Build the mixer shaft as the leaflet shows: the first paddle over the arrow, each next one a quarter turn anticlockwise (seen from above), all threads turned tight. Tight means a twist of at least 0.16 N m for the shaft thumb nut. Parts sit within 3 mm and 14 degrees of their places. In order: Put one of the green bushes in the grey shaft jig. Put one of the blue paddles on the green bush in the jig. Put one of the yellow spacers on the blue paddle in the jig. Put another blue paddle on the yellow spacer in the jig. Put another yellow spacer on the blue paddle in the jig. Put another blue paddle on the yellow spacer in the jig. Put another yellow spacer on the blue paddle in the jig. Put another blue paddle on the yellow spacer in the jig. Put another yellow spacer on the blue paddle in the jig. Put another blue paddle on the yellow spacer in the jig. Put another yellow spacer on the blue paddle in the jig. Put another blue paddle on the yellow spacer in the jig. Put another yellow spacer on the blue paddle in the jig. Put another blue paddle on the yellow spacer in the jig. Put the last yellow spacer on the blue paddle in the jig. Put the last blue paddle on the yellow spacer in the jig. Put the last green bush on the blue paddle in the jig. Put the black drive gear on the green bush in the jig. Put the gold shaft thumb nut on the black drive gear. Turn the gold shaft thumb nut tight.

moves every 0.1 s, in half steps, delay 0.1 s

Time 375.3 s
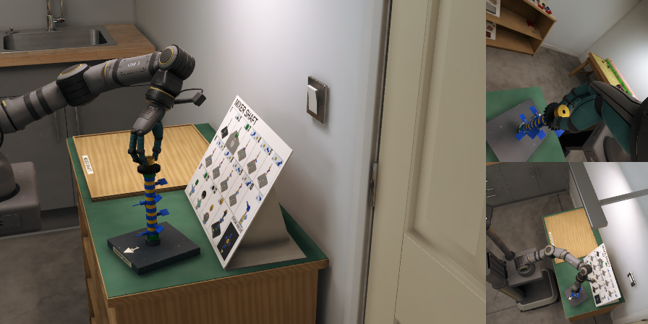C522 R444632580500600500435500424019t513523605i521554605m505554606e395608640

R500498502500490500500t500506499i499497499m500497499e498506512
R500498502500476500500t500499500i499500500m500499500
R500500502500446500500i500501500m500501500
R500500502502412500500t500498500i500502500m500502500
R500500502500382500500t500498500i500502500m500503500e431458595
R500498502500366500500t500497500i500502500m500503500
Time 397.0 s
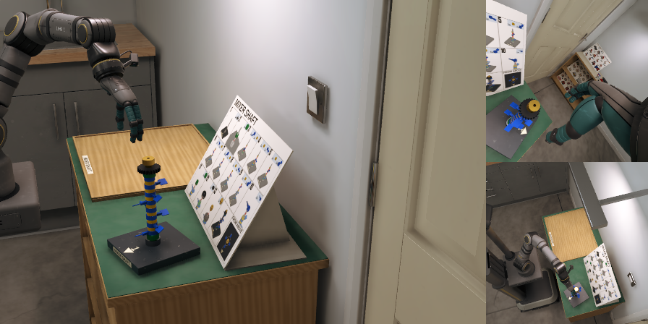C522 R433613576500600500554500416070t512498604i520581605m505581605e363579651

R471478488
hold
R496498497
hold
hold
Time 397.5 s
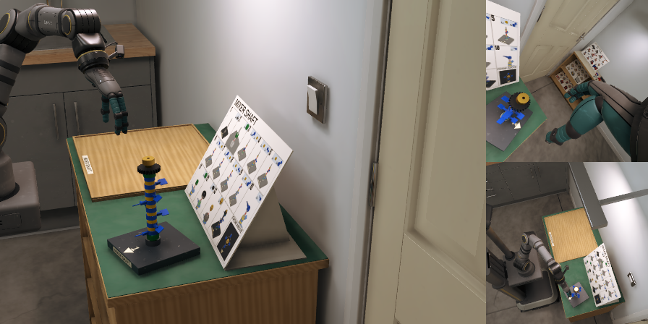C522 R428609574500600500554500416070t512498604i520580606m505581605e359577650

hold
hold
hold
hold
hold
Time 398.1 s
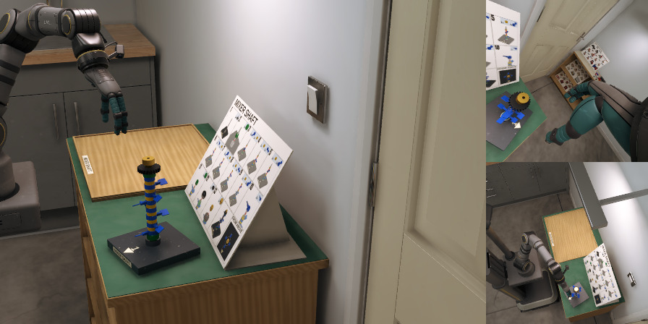C522 R428609574500600500554500416070t512498604i520580606m505581605e359577651

done
